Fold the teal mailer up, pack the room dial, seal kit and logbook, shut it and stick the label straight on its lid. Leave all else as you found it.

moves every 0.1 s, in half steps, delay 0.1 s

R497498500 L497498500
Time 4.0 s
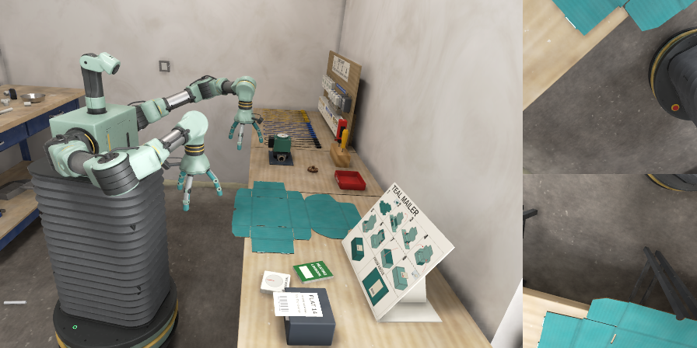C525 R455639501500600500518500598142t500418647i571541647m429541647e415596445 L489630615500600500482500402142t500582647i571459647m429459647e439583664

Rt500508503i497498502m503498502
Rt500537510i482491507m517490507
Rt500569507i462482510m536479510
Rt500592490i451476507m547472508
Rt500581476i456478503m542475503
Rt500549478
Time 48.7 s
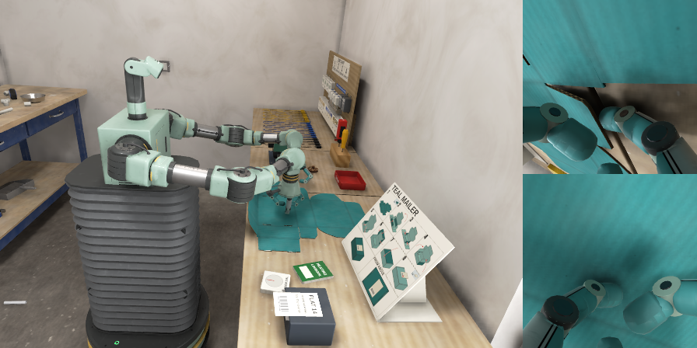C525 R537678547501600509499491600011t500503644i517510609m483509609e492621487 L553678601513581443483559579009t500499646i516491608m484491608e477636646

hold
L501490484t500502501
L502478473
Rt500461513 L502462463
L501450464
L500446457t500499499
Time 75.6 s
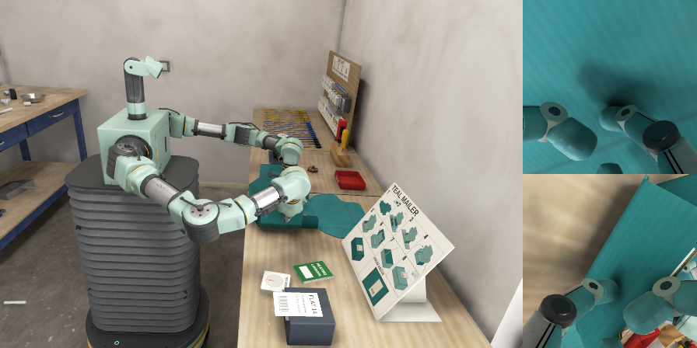C525 R531655506499581558498442581010t500500646i517510609m483510608e471623439 L538677560501600493499507600009t500499646i517491608m484491608e489623615

R497508612
R498528621e537538570
R499520586t500500501e526528551
R501486514t500499501
R502458433t500498502
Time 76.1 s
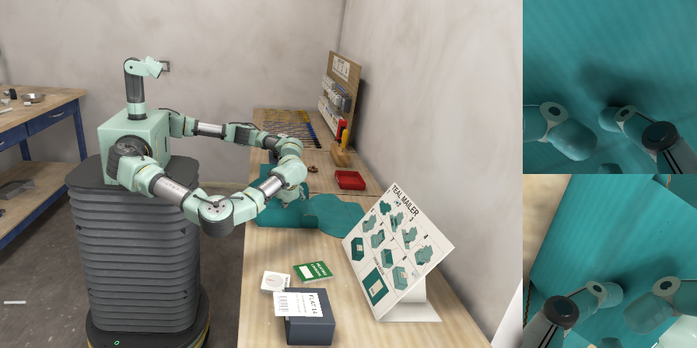C525 R530656529499581558498442581012t500503645i517510609m483510608e479627451 L538677561501600493499507600010t500499645i517491608m484491608e489623615

R504454379
R504470355t500499501 L495522496
R503490348t500499500 L495500496
R504482379497500500500 L488470497t500519509
R508450431493500500500 L476438495504500502500e503468500
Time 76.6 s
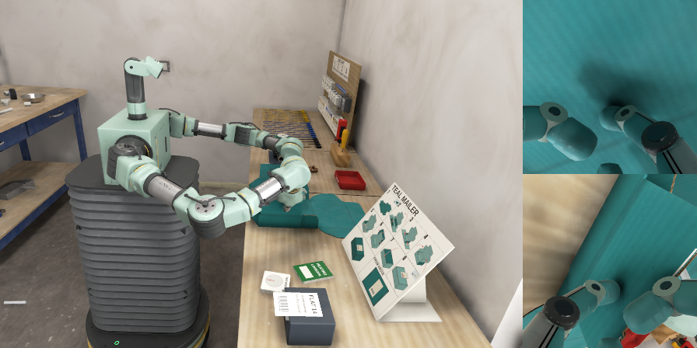C525 R531650507499581559498441581010t500500647i517510609m483510608e473621440 L538677560501600493499507600009t500501647i517491608m484491608e489622615

R521428494477500500500 L464410495506500501500
R541432542454500499500 L454390492507498500500t500493497
R560452567436500498500 L450386490507498500500t500485494
R572466576426500498500 L450386487508498501500t500485493
R561474562436500498500 L459408488507500500500t500491495
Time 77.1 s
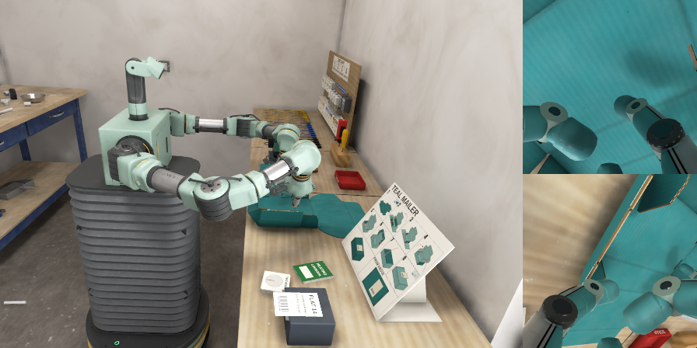C525 R538640503499591541498459591010t500500647i517510609m483510608e478606448 L532660558500600497498503600015t500509652i517491608m484491608e490612616

R536480538 L474442492
L486476498503500500500
L494492499
R499500498499500498500
hold
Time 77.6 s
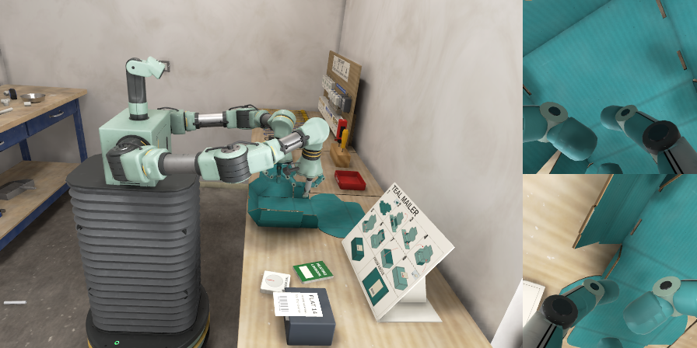C525 R546637510499599514498486599010t500500647i517510609m483510608e486594467 L527648557500600500498500600009t500500647i517491608m484491608e490603615

hold
hold
R494498502 L497498502
R492498503 L494496505
hold
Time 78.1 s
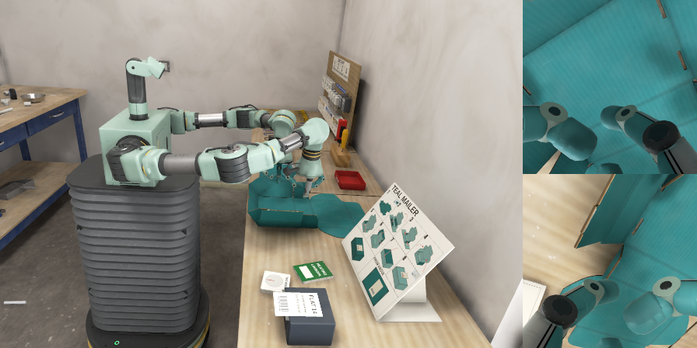C525 R546638510500599514498486599010t500500647i517510609m483510608e486594467 L527648557500600500498500600009t500500647i517491608m484491608e490603615

hold
hold
hold
Rt500497501i500500503m500500503
Rt500480507i507504519m493504519
Rt500456508i526515536m474515536
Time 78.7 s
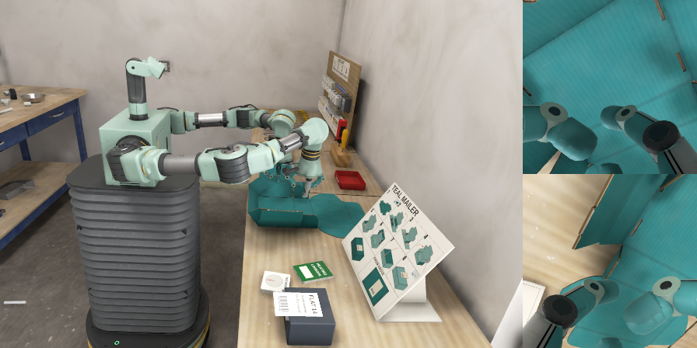C525 R546638510500599514498486599010t500499647i517510609m483510609e486594467 L527648557500600500498500600009t500500647i517491608m484491608e490603615

Rt500436503i547527535m454527535
Rt500442496i544526521m456526521
hold
Rt500482494i512507498m488507499
Rt500490496i507503498m493504498
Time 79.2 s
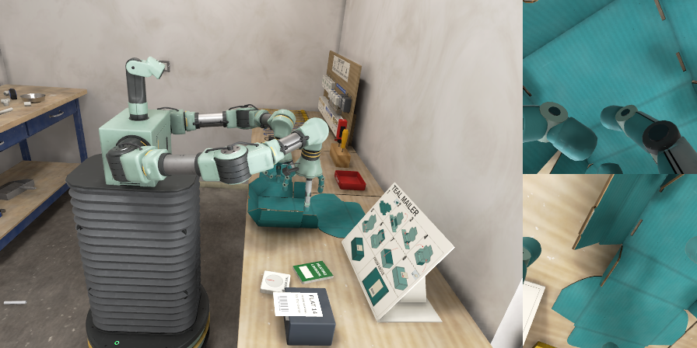C525 R546638510500599514498486599131t500428651i564538648m436537648e486594467 L527648557500600500498500600009t500500647i517491608m484491608e490603615

hold
Rt500496498 Lt500503501i500499503m499500503
Ri501501500 Lt500521507i507496519m493496519
Lt500548508i526484536m473485536
Lt500568502i547473535m453473535
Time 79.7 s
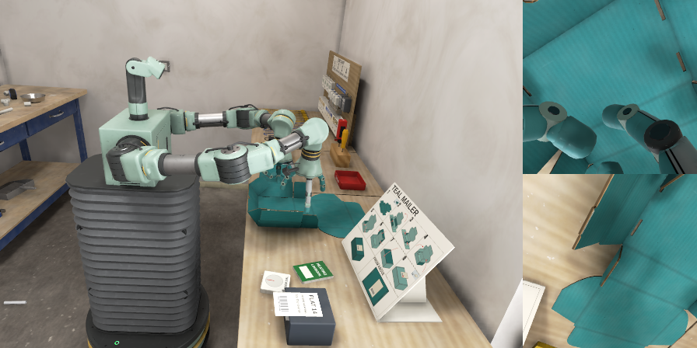C525 R546638510500599514498486599142t500418647i571541647m429541647e486594467 L527648557500600500498500600014t500505649i517490613m483490613e490603615

Lt500560495i545474521m455474521
Lt500537492
Lt500517494
Li506496499m493496499
Li504498499
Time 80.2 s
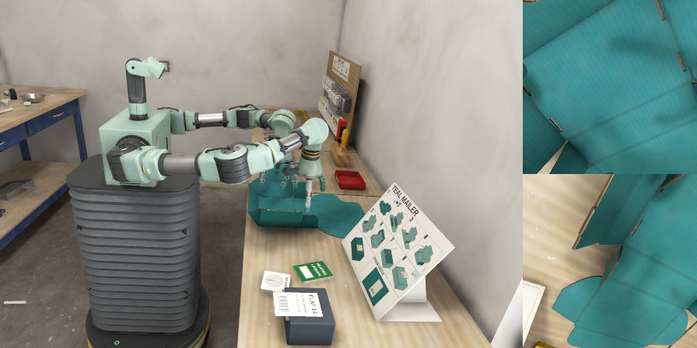C525 R546638510500599514498486599142t500418646i571541647m429541647e486594467 L527648557500600500498500600139t500579648i567461648m433462648e490603615

R498500504t500509500i493496500m507496500 L497504502t500493499i495503499m505503499
R502506506500500497500t500513500i489494500m510494500 L497514502t500486500i491506500m510506500
R506514508t500512500m510494500 L497526502i491505499m509505499
R510518510502500496500t500509500i491495499m509494500 L500534503t500491499i491505499m508505499
R512520509t500506500i491495500m510494500 L500536503t500495499i491505499m509505499
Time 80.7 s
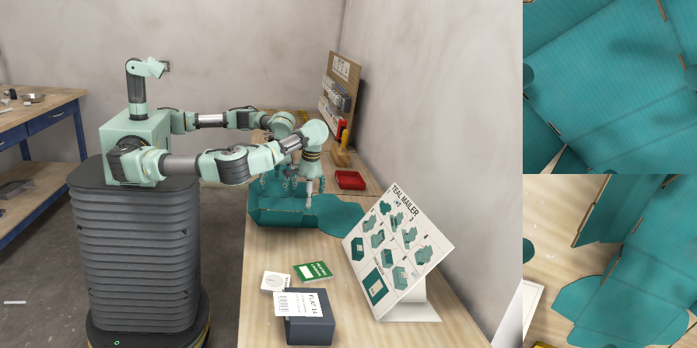C525 R547639511501599514498486599123t500431647i561535647m440535647e486595467 L526651557500600500498500600123t500568647i561465647m439465647e490604616

R513520510502500496500t500505500i490494500m510494500 L497536502t500496500i491505500m510505500
R511522512502500496500t500505500i490494500m510495500 L497536502t500495500i495503500m504502500
R510522513502500496500t500506500i490494500m510494500 L497536502t500494500i497502500m504502500
R511520512502500496500t500507500i490494500m510494500 L498536501t500499500i492505500m508505500
R510520510502500496500t500508500i490494500m510494500 L497536502t500502500i499501500m502501500
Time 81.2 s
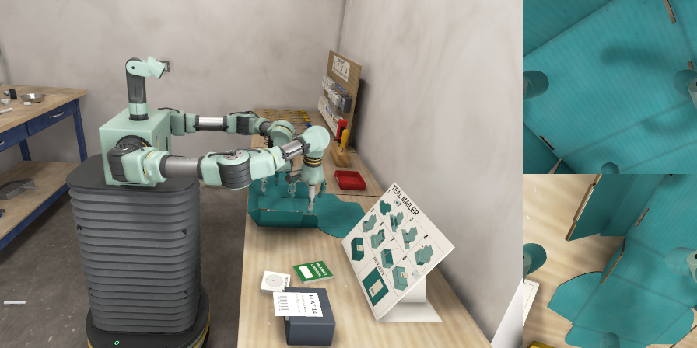C525 R550644513503599516497484599096t500440647i547527647m454527647e488599469 L527659558500600500498500600103t500560646i551470646m449470647e490610617

R510520510502500496500t500508500i490494500m510494500 L498534501t500498500
R508520511502500496500t500509500i490494500m510494500 L497532502
R510520513501500494500t500509500i489494500m511494500 L497528502
R510520513t500511500i489494500m511494500 L497524502
R508520511502500496500t500512500i489494500m511494500 L498522501
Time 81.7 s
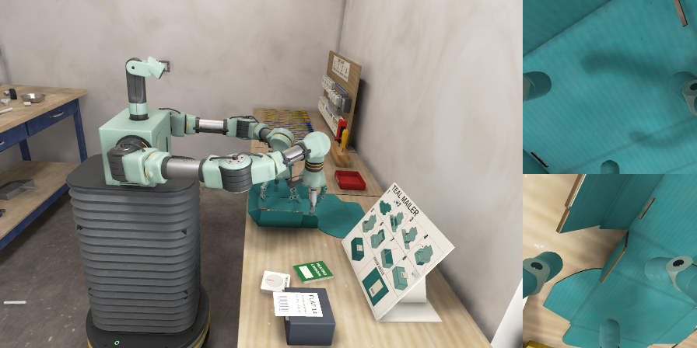C525 R553649515506598517497483599065t500453647i532519647m468518647e488602470 L527667558500600500498500600100t500558646i550471646m450471647e490615617

R508516511t500512500i489494500m511494500 L498520501
R507516510502500496500t500512500i495497500m505497500 L498518501
R507514510t500512500i495497500m505497500 L497516500
R506514508t500512500 L496518501
R506512508500500497500t500504498i492495497m508495497 L497526502
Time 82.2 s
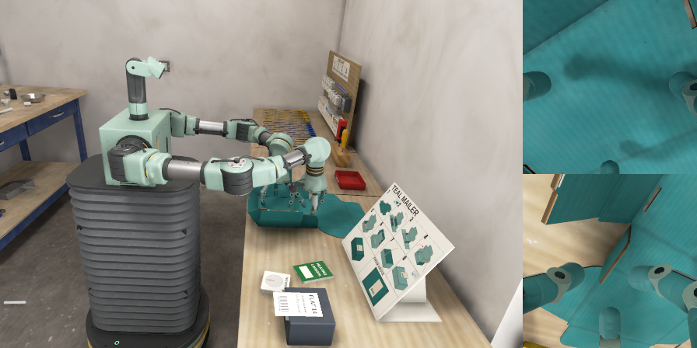C525 R555653517508598518497482598036t500471647i521512647m479512647e489605472 L527671558500600500498500600100t500558646i550471646m450471647e489618617

R505510506t500502500i498499500m501499500 L497530502
R505508506t500504499i496497498m504498498 L498530501
R502508506502500499500t500510497i491494495m509495495 L498528501
R502508506t500503501i502501501m498501501 L498524501
R500512507500500497500t500499501 L498524501
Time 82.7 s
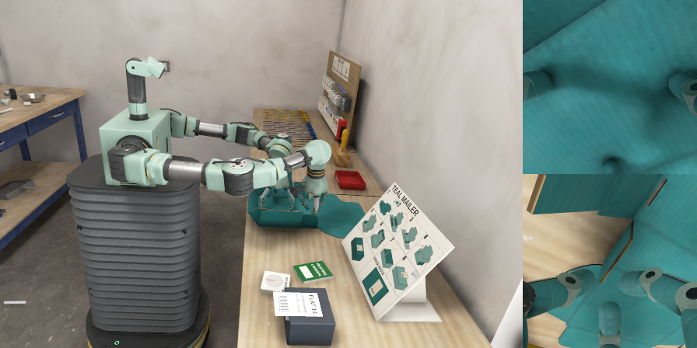C525 R557656518509598519496482598017t500481645i513507644m487507644e490607474 L527677558500600500498500600100t500558646i551472646m450471646e489622617

R502518509m493504503 L497528502
R500526510i503502501 L497532502i499499501
R500530510
R500532510 Li499499502m499499501
R500532510
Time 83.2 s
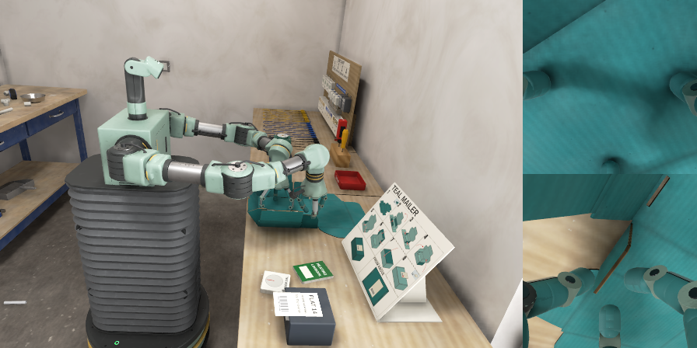C525 R557660520510598519496482598028t500478646i519511647m481511646e490610475 L527677558500600499498501600100t500558646i551472645m450472646e489623617

R500530510 Lt500499501i499498502m498499501
R500530510
R500526507t500505500i496498500m504498500 L497532502
R500516503 Li498498502m498498501
R500506497i496498500m504498500
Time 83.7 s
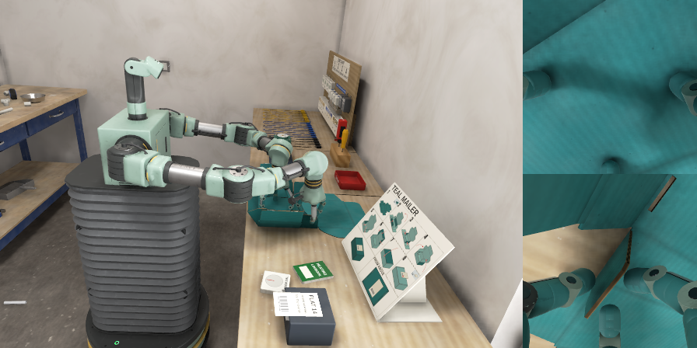C525 R557667522510598518496482598025t500480647i518510647m482510647e490614476 L527677558500600499498501600100t500558647i551472646m450472646e489623617

Rt500505500i495497500m504498500
R501500494t500505500m504498500 Li498497502
R500500497i495497500m504497500 Lm497498501
R500500503496502501500t500505500i495497500m504497500
R497498512483502500500t500505500i495497500m504497500 Li498497502
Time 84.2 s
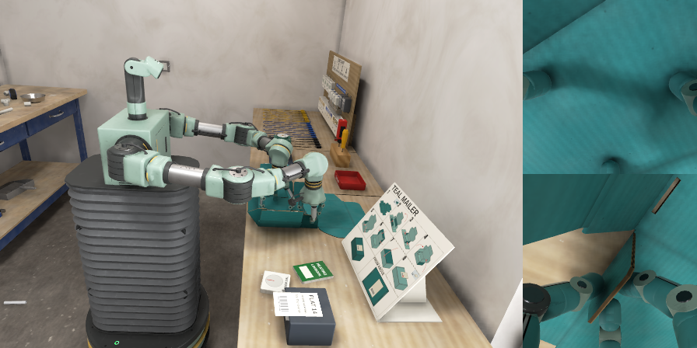C525 R557667521510598518496482598011t500487647i511507647m488507647e490615476 L527677558500600499498501600099t500558647i551472646m450472646e489623617

R496494521470504500500t500505500i495497500m505498500
R495492526461504502500t500499500i495497500m505498500 Lm497497501
R494490525464504502500t500504498i495497497m504498498 Li498496502
R490488517478502504500t500513493i486491490m512492491 Lt500499500
R484484509t500521488i478487482m521487483 Lm496497501
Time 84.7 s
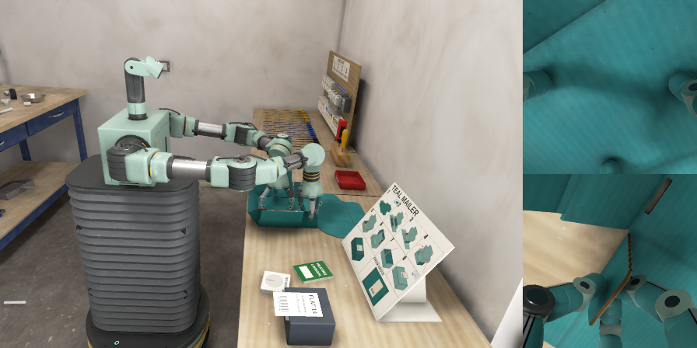C525 R556666525509600497499503600003t500488647i506504647m493505647e492610486 L527677558500600499498501600099t500558647i551471647m450471647e489623617

R477482502498500504500t500522486i476485479m523486480
R470480500499500496500t500522487
R467482500501500482500m523487482
R464484499502500466500
R460490500502500453500
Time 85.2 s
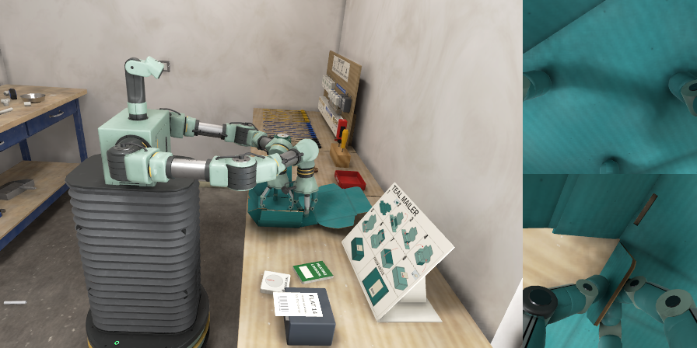C525 R552664525514599495499505600000t500491647i505504645m494504645e492608483 L527677558500600498498502600099t500558646i551471647m451471647e489623617

R454494499502500443500 Lt500499501m495497501
R450500500503500438500 Li497496501
R448506501504498435500e474522429 Lm495497500e498520491
R450510503503498448500 L498534501503500500500
R455512504 Lm494497500
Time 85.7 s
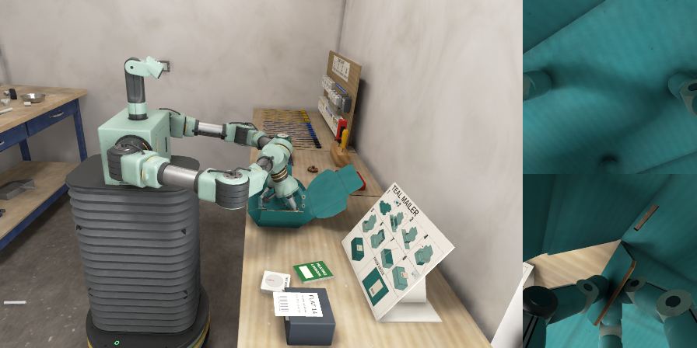C525 R544664525554584496501504600000t500491647i504504645m494504645e487612464 L527677558500600499498501600099t500558647i551471647m451471647e489623617

R462514503502500493500
R470516503501500504500 Li497495501
R476514501500500507500
hold
Ri477485481 Lm494497500
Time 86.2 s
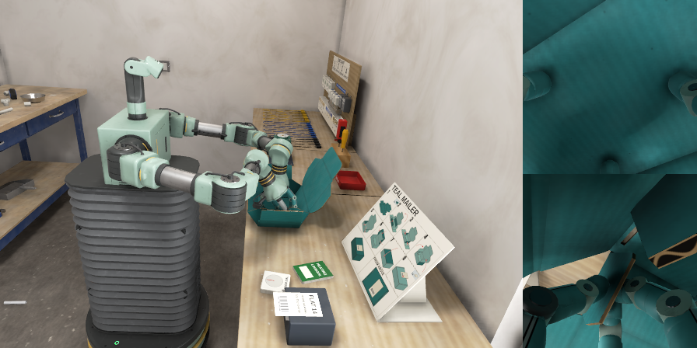C525 R538666525560580497501503600000t500491647i504504645m494504645e485614460 L527677558500600499498501600099t500558647i550471647m450471647e489623617

hold
Lt500500499
Li497495500
L497530500
L497514500m493496500
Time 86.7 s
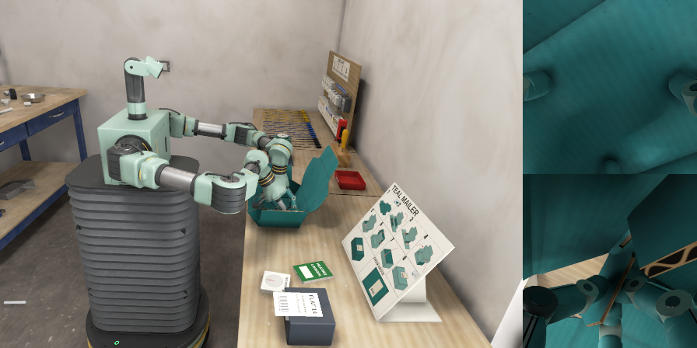C525 R538666525560580497501503600000t500491647i504504645m494504645e485614460 L527677558500600498499502600100t500558646i550471646m450471646e489623617

L497490502t500503501i500493501m490494500
L491452514500500497500t500505501i502493501m489494500
L484412529498500494500i503494500m490494499
L477382550494500492500t500502500i503501500m501501500
R493506500 L472380566491500492500i502504500m505503500e484446579
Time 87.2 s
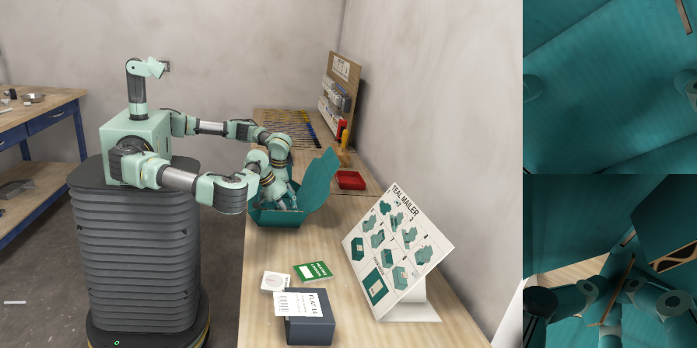C525 R538666525560580497501503600000t500491647i504504645m494504645e485613459 L526669560502600498499502600114t500563647i552464647m440465646e489620620

L472392583490500490500
L472406593488500491500m504502500
L472422606487500490500
L472436616486502488500
L471452624485502486500
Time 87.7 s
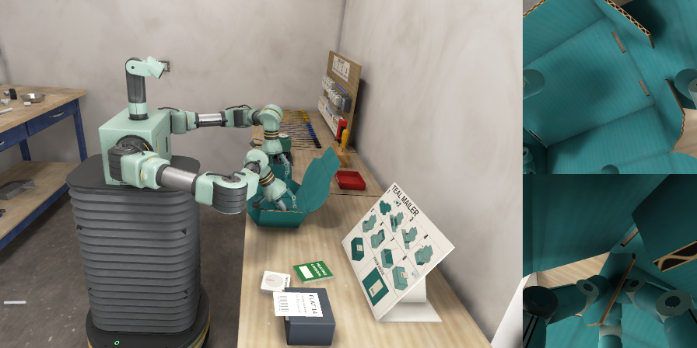C525 R538666525560580497501503600000t500491647i504504645m494504645e485613459 L520648579509599490499510599109t500562647i554468647m445469646e483610641

L470468627484502485500
L469488628482502483500
L467506630480500480500
L465530624476502478500
L464554612472502473500
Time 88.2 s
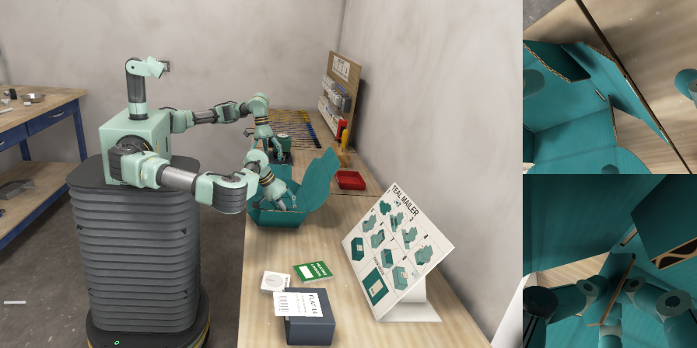C525 R538666526560580497501503600000t500491647i504504645m494504645e485614459 L515644605522595477502523597109t500562647i554468647m446469646e465614668

L465580586468502471500
L466596558467502470500
L469602526468502471500
L474598499471500472500t500501500i501500499
L483568470479500476500
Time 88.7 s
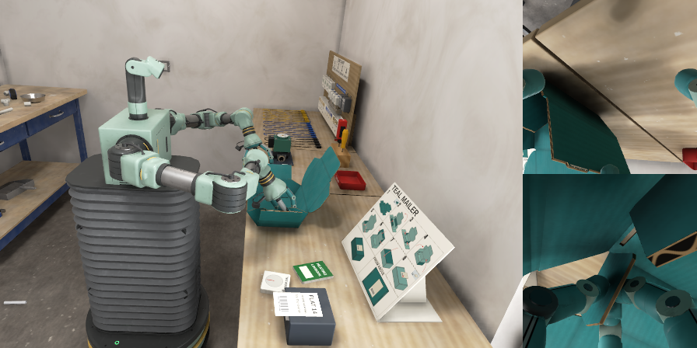C525 R538666526560580497501503600000t500491647i504504645m494504645e485614459 L509662619539581456511543590109t500562647i554468647m446469646e435629687

L492532449486502478500t500502500i502500500m499499500
R493512498499500506500 L499504438493502480500t500501500
R486516498500500510500 L502494433495502484500t500502500i502499500m498499500
R480524497501500514500 L501490432495502484500
R480530497502500516500 L501488432495502484500t500502500i501499500m498499500
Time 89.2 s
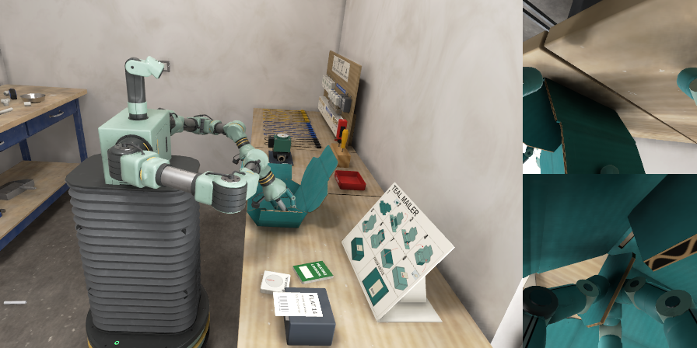C525 R537666526558581497501503600000t500491647i504504645m494504645e485614460 L508668609550570449519549585112t500565647i556468647m445468646e428637688

R480534497501500514500 L501488432497502482500i501499500
R485540496501500514500 L502490433498502484500i501499500m498498500
R489542496 L503492440496502488500t500501500i501499500
R496540495 L501496452494500492500t500501500i501499500m498498500
R499530496 L501498462494500495500m498498500
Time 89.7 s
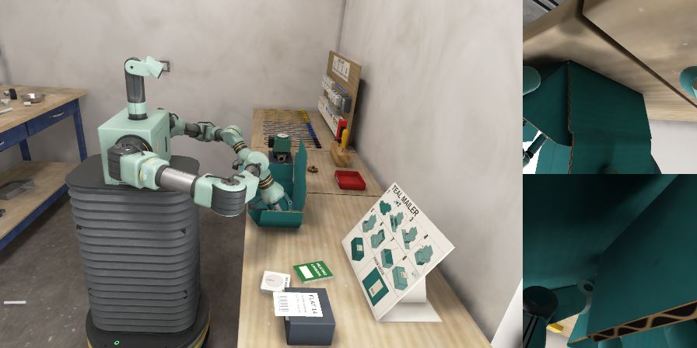C525 R534672526552586497501503600000t500491646i504504645m494504645e485616460 L509666596556563446525549584116t500566647i557467647m442467646e434645682

L499498466495498496500t500501500i501499500m498497500
R498524497 L499498466495498496500t500501500m498497500
L501498464495500496500
L501498474i501500500m499497500
L501498484m500497500
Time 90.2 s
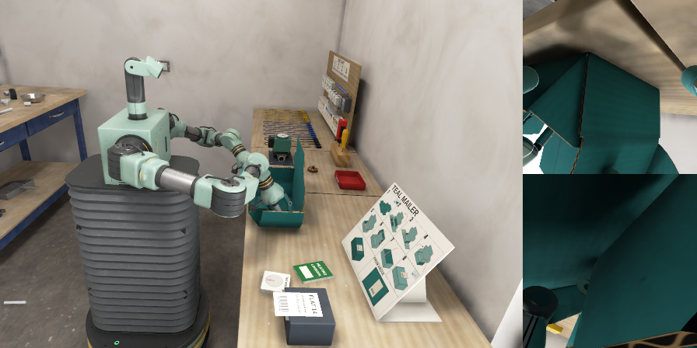C525 R534672526552585498501502600000t500491646i504504645m494504645e485617460 L509666589559558444526552582119t500567647i558466647m440467647e437650678

hold
Lm501497500
hold
Lm502497500
L501498494t500498500m502499500
L501496492502502499500t500494500i493504501m508503501
L503494488502504499500t500488501i484509501m516508502
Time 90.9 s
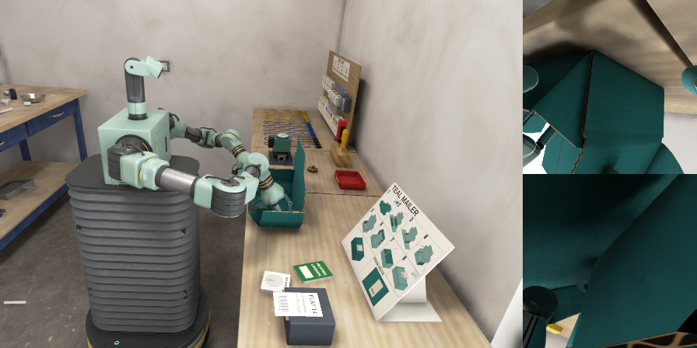C525 R534672526552585498501502600000t500491646i504504645m494504645e485617460 L509665587559558444526552581119t500567647i559466647m440467647e438652677

L505492486t500481501i474515500m526513501
L505492486500506500500t500483500i477513499m525512500e516492495
L505492486t500484499i479512498m525512498
L505492486502508499500t500496499i491505499m514505499
L508494484502512499500t500507499i510493499m497494498
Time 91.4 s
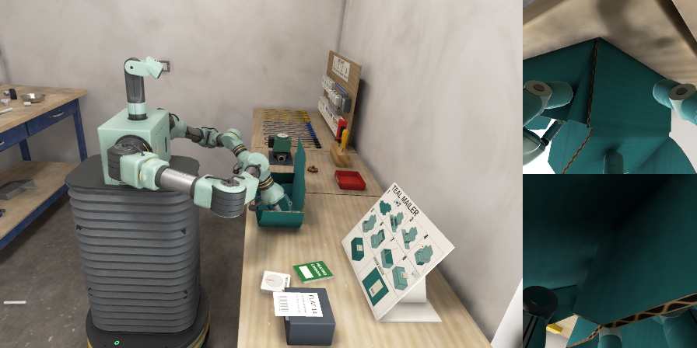C525 R534672526552585498501502600000t500491646i503504645m494504645e485617460 L510663585558557442529552580069t500544647i534481647m459481648e440651676

R498524494499500506500 L511496484502518499500i500499500m497494499
L512496483502522499500t500499500i504496500m500496500
L514494485500524497500t500495500i501499499m502496500
L515494484502526496500t500495500
L517496482505528496500t500496500i499500499m505498500
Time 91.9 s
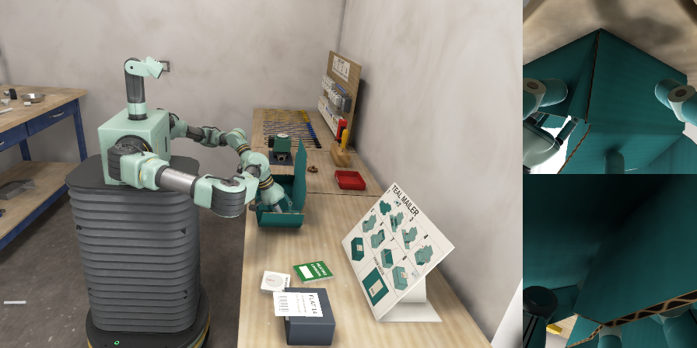C525 R534672526552586498500503600000t500491646i503504645m494504645e485617460 L512663583551556435540552576076t500546647i540478647m459481646e442649676

L517496482508530494500t500497500i493503500m507499500
R496524495 L515498484508528494500t500489498i483509497m515505498
L510498487t500483496i475514494m523509495
L506500491504510499500t500500501i498500500m500496501
L502502496t500506502m497493502
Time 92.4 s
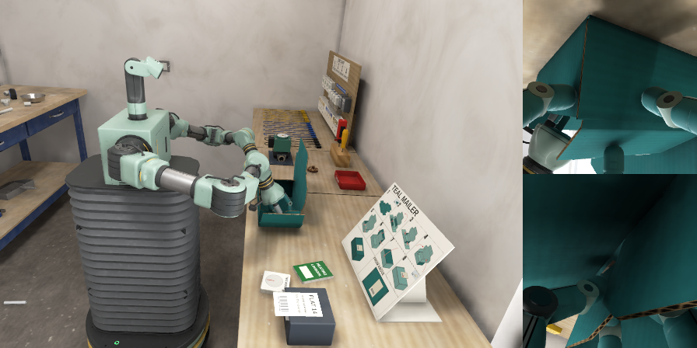C525 R534672526552586498500503600000t500491646i503504645m494504645e485617460 L514662580541557429555547569052t500533644i531484645m469486645e447647674

Li507494502m492490502
Lm494493501
L500498497500500500500i501499501m496495501
L500498497m498497501
Li499501500m499499501
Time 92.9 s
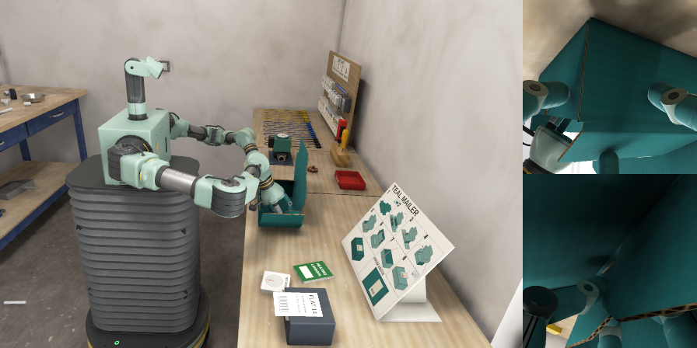C525 R534672526552586498500503600000t500491646i503504645m494504645e485617460 L514662580540557429555547569071t500542647i537478647m461476647e447647674

Lm501500501
Lm502501500
Lm502502500
Rt500522486i477484479m525486480 L502502496502504509500t500501500
Ri476484479 L510506493504510525500m503503499
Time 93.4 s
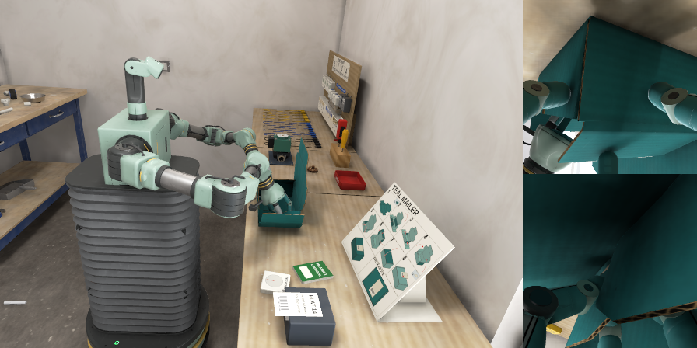C525 R534672526552586498500503600000t500491646i503504645m494504645e485617460 L514662580540557428555547569071t500542647i537479647m460475648e447647674

Rm525485480 L516510491508516541500m504504499
L516512488514516549500m504505499
L514512485526512548500
L509512486539504538500i499501500m503506500
L505510486550498530500
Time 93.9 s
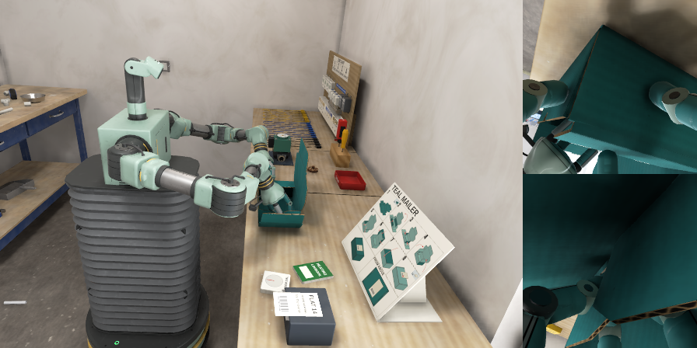C525 R534672526552586497500503600000t500492646i503505645m493504645e485617460 L516664579515571432547556569070t500542647i538478647m463477646e458641668

L503510490555490524500
L501510494557486520500i498501500m501504500
L500510500559484516500i497501500
L500510503558484514500
L501510504558486514500i497501499
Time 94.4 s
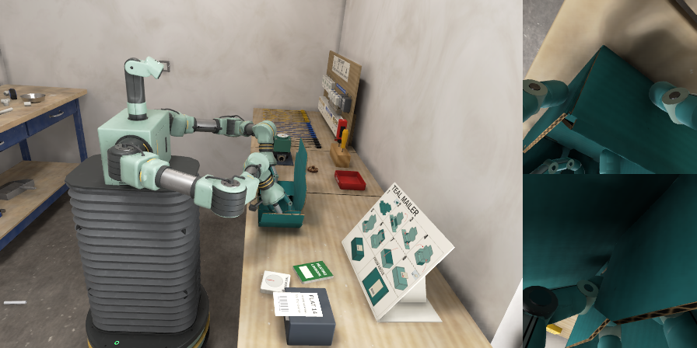C525 R534672526552586498500503600000t500492646i503505645m494504645e485617460 L516667579506593464534532588069t500542647i538478647m464479646e472627657

L502512509556482518500m500503500
L502514513553478520500
L496514515542484513500i498502500
L490512513521510502500m500502500
L483508510506538491500t500498500m502502500
